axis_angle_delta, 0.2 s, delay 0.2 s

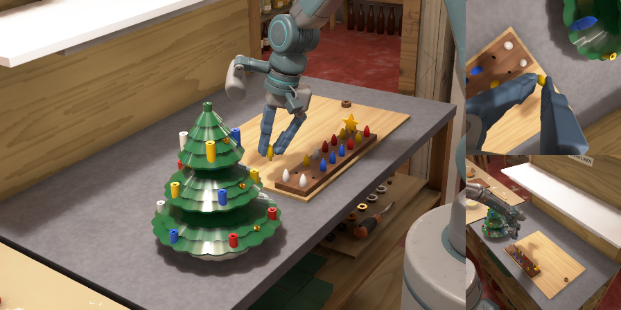R 490 114 92, 15 19 -97, 57 78 24, 13. Camera -447 891 690, 72 -53 -45, -61 -79 -6

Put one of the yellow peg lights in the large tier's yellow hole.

position: 2.0 9.4 4.5; rotation: 0.03 0.00 1.00 21.0; gripper: 0.9
